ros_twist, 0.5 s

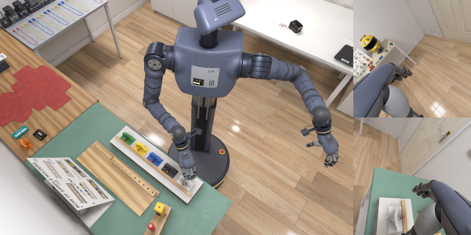R 400 -26 212, 1 0 -100, 86 51 1, 96, tips 15 -12 123, 21 105 124, 4 107 125, -12 107 122, -28 104 102. L 301 566 343, 1 0 -100, -75 -67 0, 96, tips 15 12 123, 21 -103 125, 4 -107 125, -13 -107 122, -27 -101 104. Base. Camera 897 37 1444, -53 -12 -84, -17 98 -3

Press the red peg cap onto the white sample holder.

finished: true
